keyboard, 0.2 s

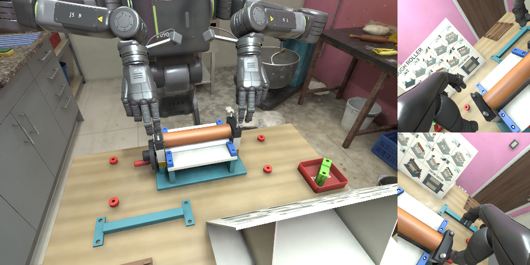R -121 338 448, 0 100 0, 23 0 -97, 59, tips 15 8 125, 24 82 126, 6 82 126, -10 41 66, -21 39 59. L 113 345 509, 0 100 0, -3 0 100, 71, tips 15 -4 125, 24 -90 126, 6 -90 126, -10 -40 66, -22 -39 59. Base. Camera 1429, -1 64 76, 100 1 0

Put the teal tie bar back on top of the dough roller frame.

R> a5 f2 s41 x14 thumb 0 5 0 index 0 -1 0 L> d29 r2 s4 e14 x19 thumb 0 -6 0 index 0 7 0 middle 0 8 0
